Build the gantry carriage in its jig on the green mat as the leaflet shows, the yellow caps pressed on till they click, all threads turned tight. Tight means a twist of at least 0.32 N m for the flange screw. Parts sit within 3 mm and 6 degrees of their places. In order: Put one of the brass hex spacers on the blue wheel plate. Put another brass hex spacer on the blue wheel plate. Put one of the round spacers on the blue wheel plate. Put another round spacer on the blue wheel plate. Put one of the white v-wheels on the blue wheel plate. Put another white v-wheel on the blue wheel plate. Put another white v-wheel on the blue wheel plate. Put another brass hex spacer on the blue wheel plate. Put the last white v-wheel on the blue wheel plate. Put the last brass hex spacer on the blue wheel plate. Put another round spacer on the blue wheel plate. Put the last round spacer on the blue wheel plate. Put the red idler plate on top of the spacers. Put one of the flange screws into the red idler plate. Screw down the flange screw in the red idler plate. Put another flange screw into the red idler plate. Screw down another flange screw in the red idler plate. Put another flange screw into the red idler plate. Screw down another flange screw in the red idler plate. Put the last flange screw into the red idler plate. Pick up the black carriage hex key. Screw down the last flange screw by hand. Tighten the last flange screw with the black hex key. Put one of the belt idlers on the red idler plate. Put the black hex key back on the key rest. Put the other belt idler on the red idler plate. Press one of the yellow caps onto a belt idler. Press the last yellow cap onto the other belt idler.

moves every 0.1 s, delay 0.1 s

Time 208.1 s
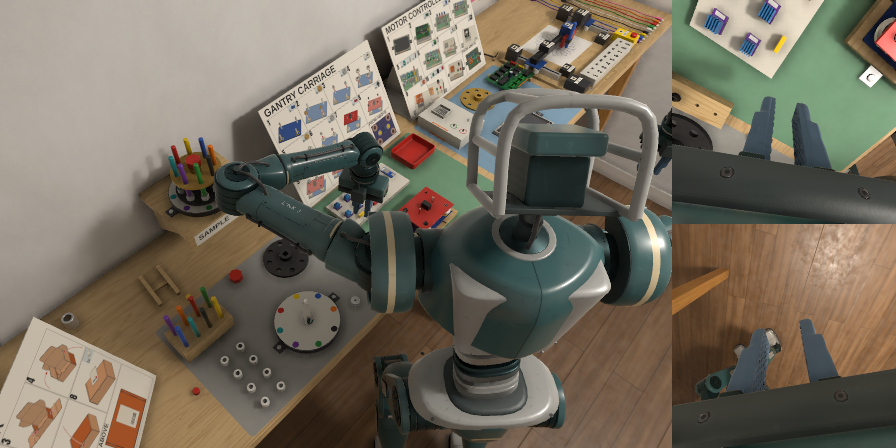C551 R703745492500600500596500473031e706687416 L513752461501600500596499471018e451686420

L443502501500465500500
L445506501500464500500
L456513501500468501500
L474523501500475501500
L488523501500484500500
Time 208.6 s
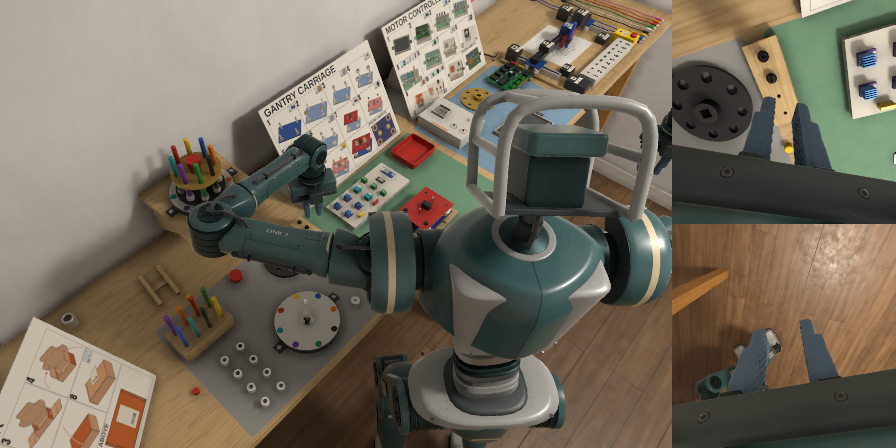C551 R703745492500600500596500473031e706687416 L484755462500600500593500537018e443690400

L496512500
hold
hold
hold
L500494500500481500500
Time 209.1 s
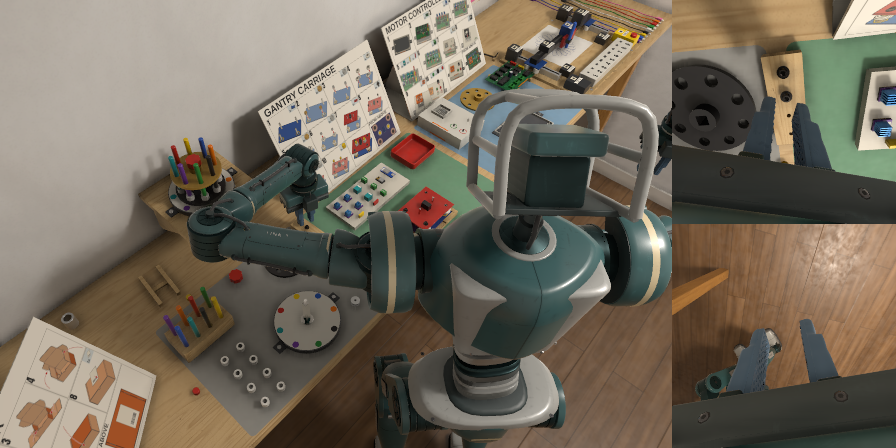C551 R703745492500600500596500473031e706687416 L481761462500600500587500550018e443691399

L500489500500461500500
L500487500501452500500e501496499
L500486500501449500500e501496499
L501486501500448500500e500496500
L501489500500448500500
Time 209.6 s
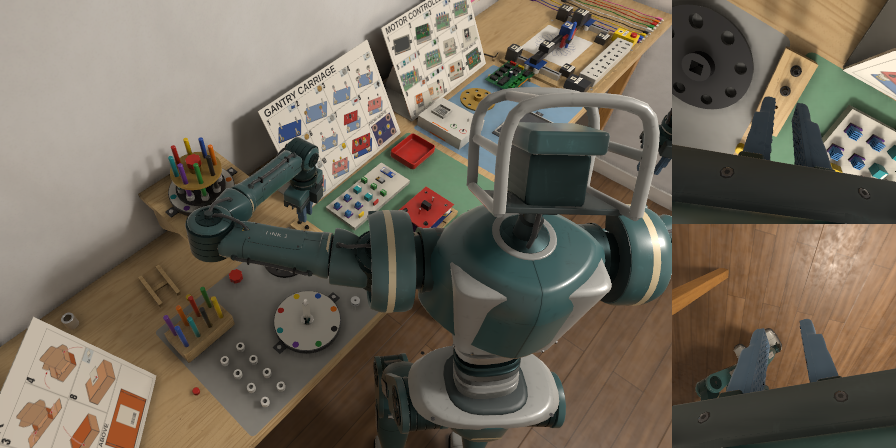C551 R703745492500600500596500473031e706687416 L481754462500600500527500596018e443690398

L501497501501448500500
L501507500501449499500
L501512501501449499500
L500514500500448500500
L500514500500448500500
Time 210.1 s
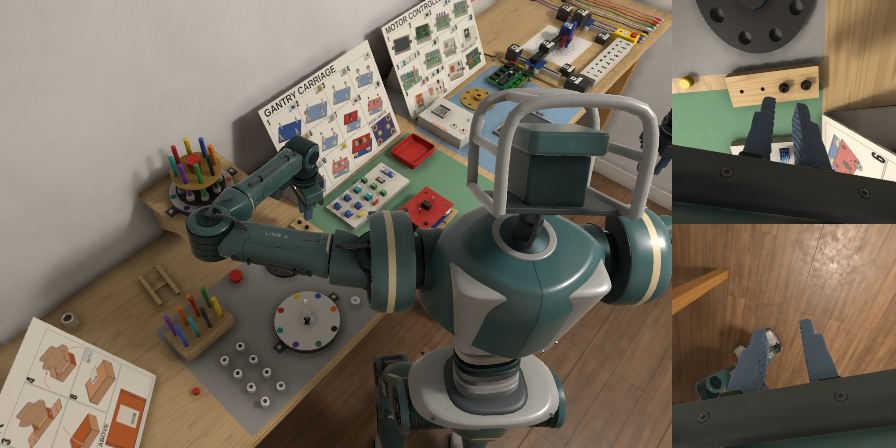C551 R703745492500600500596500473031e706687416 L481755462500600500442500581018e443690398

Re499500500 L500514500501448500500e500499502
L500514500501449499500
L500513500501451499500
L500515500500464500500
L500515501500479500500
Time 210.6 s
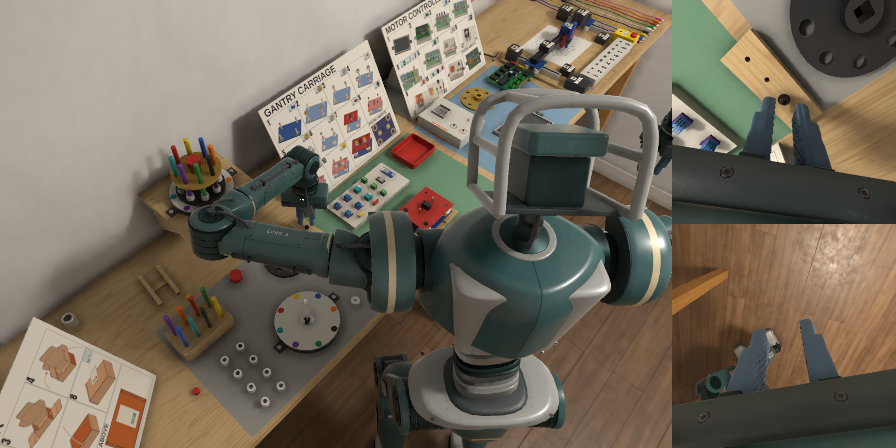C551 R703745492500600500596500473031e706687416 L481764462500600500400500491018e444692400

L500509500500491500500
L500503499500498500482
hold
hold
hold
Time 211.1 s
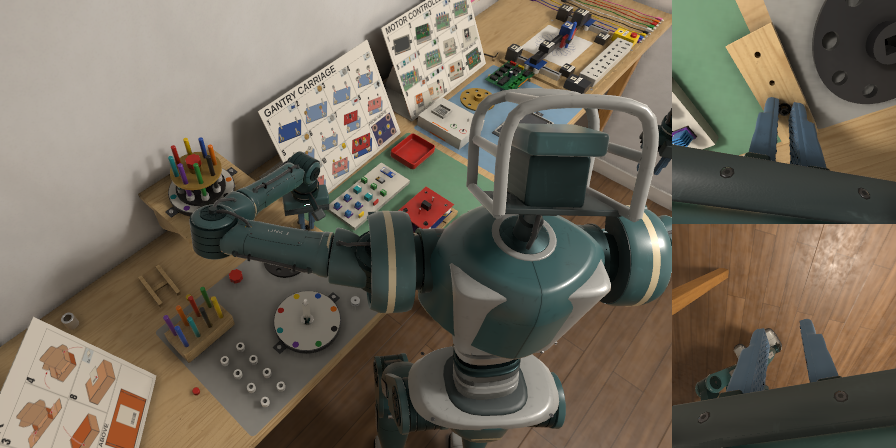C551 R703745492500600500596500473031e706687416 L481767462500600500402500478007e444692401

L500497500
L500487500
L501475501501498500500
L507464502500493500500
L515461505500487500500
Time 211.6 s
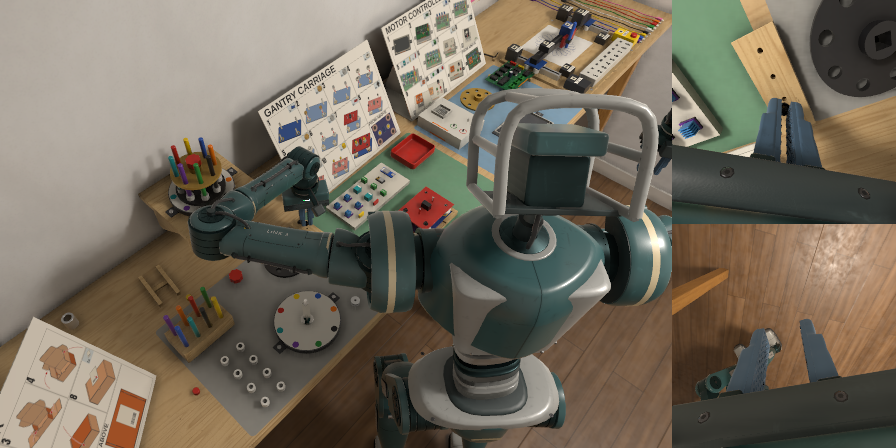C551 R703745492500600500596500473031e706687416 L481762462500600500403500477007e443691399

L531471510500482500500
L545484515500479500500e513489540
L552494518500479500500e518489547
L554499518501479499500e523490547
L554501517501479499500
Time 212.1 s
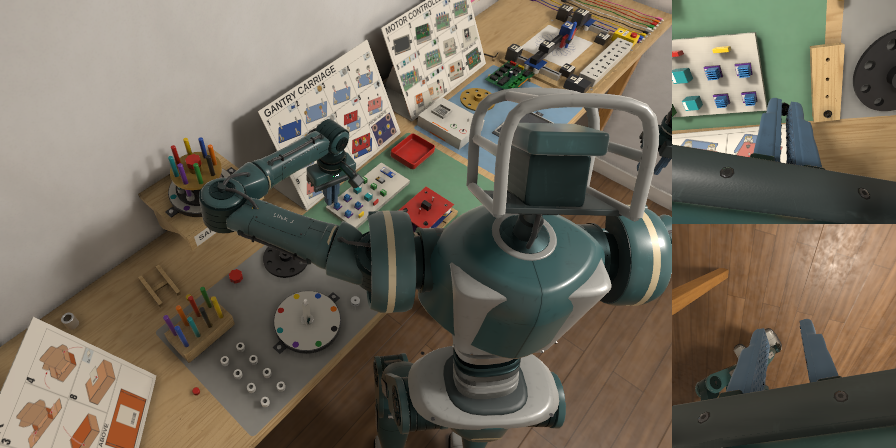C551 R703745492500600500596500473031e706687416 L500748469499600500415499447007e449686415

L554500517501479499500
L554500517500479499500
L554500517500479499500
L553500517501479499500e540496536
L553500517501479499500e544495533
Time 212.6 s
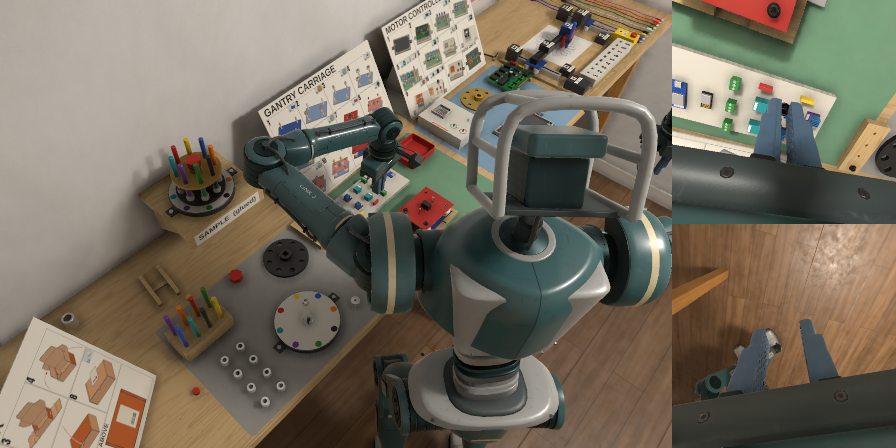C551 R703745492500600500596500473031e706687416 L533749479500600499446499416007e472683444

L553500517501480499500
L550503516501480500500
L536511512501484500500
L520518506501489499500
L507514503501493499500
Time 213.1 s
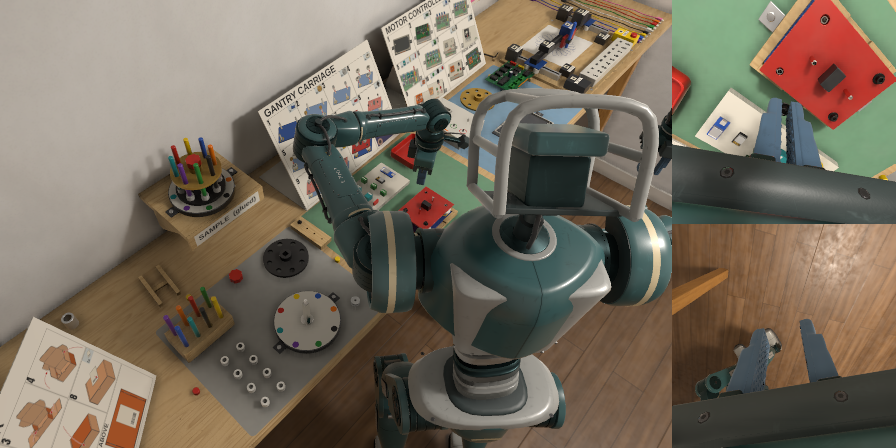C551 R704746492500600500596500473031e706687416 L557751487499600500477500403007e491684455

L502506501
L501501501500499500500
hold
L499500500
hold
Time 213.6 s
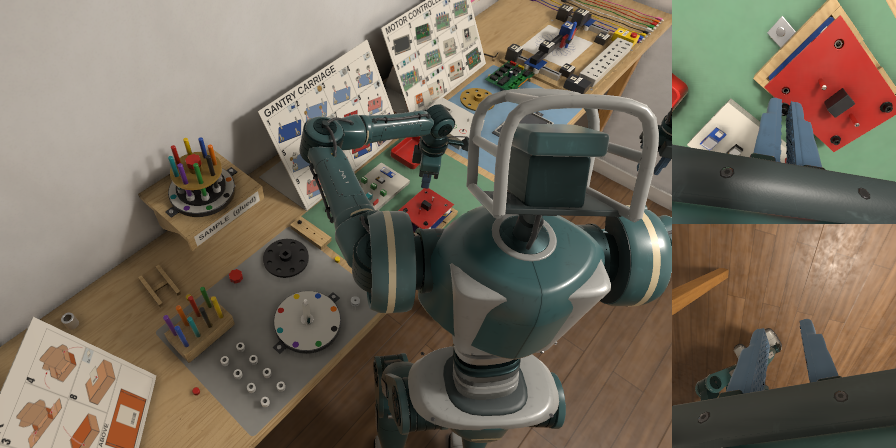C551 R703745492500600500596500473031e706687416 L559754488500600500483500401007e493686456

hold
hold
L504504499
L507507499
L505508499
